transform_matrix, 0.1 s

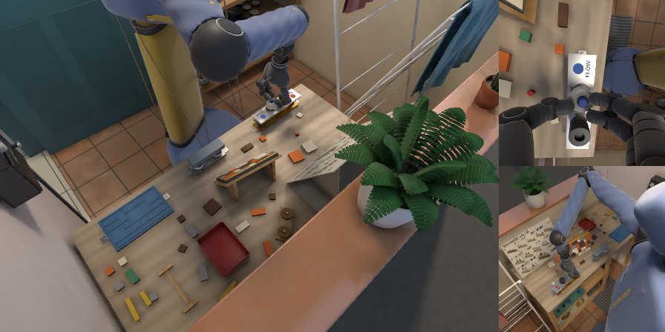R 486 -232 115, -7 1 -100, -89 45 7, 19, tips 0 -23 159, 15 20 160, -15 18 160. Base. Camera 721 -1112 1009, -19 51 -84, 93 36 1
matrix: -0.452 -0.889 -0.071 0.486 -0.892 0.452 0.011 -0.232 0.022 0.068 -0.997 0.115; gripper: 0.019; thumb: 0.000 -0.023 0.159; index: 0.015 0.020 0.160; middle: -0.015 0.018 0.160
base: 0.000 0.000 0.000

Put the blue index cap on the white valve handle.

matrix: -0.452 -0.889 -0.071 0.487 -0.892 0.453 0.011 -0.232 0.022 0.069 -0.997 0.116
